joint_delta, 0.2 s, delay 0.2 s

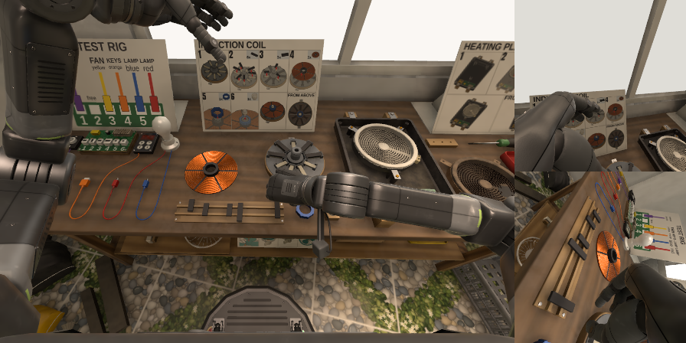R joints 54 46 -77 133 30 -61 3, 374 -67 82, 47 -12 -88, 24 97 0, 10, tips 15 29 124, 15 65 126, 7 44 74, -10 40 66, -21 39 60. L joints 68 28 -26 113 61 -86 71, 492 59 422, 9 -73 -68, -99 1 -14, 96, tips 15 12 123, 21 -106 124, 4 -106 125, -13 -107 122, -28 -104 102. Torso joints 303. Base. Head 0 52. Camera 83 0 585, 59 0 -81, 0 -100 0

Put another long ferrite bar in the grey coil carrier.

R506522441469549625379499t500500500i500499499m499500500r500500500l500500500 L498500500501499501500500 T501 B500500500
